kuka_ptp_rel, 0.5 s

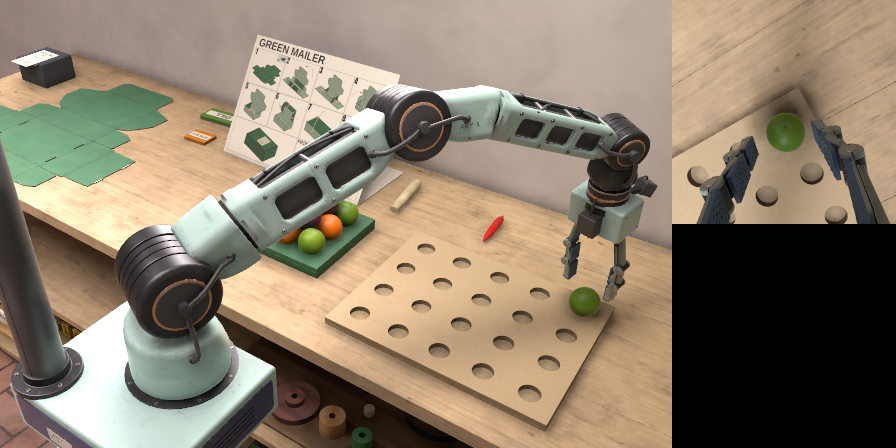R joints 26 63 -18 48 21 65 -26, 628 -377 89, 12 -3 -99, -27 -96 -1, 67. Torso joints 355. Base. Camera -401 -537 842, 69 46 -56, 56 -83 0

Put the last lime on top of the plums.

PTP_REL {A1 0.07, A2 1.81, A3 0.78, A4 2.62, A5 0.52, A6 -4.79, A7 -0.48}
GRIP(59.8)
